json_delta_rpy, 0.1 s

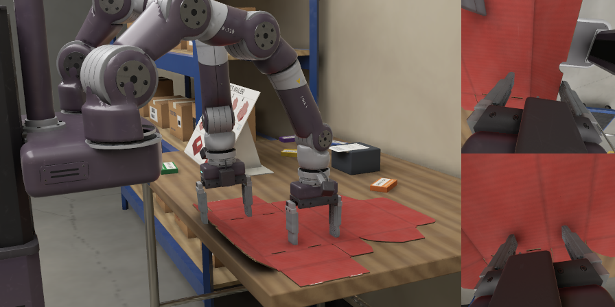R 485 -88 15, 0 0 -100, 100 -1 0, 94. L 325 36 49, 4 -3 -100, -99 11 -4, 94. Base. Camera -133 -1180 494, 35 91 -23, 93 -37 -3

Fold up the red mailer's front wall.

{"left": {"position": {"x": 5.9, "y": -1.0, "z": 5.9}}}
